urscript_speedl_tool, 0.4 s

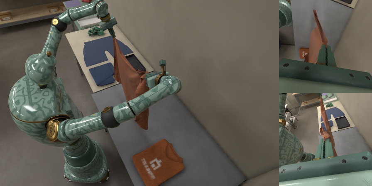R 71 635 630, -41 50 76, 88 1 47, 3. L -157 685 1061, 31 95 -2, 83 -26 50, 3. Base. Camera 2193, 3 78 63, 100 -4 0

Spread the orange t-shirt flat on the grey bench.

speedl(in_tool([-0.004, 0.001, 0.004, 0.00, -0.01, 0.00]), a=5) # right
rq_move(250) # right
speedl(in_tool([0.006, 0.004, -0.015, -0.02, -0.05, -0.01]), a=5) # left
rq_move(252) # left
set_base([0.000, 0.000, 0.000])
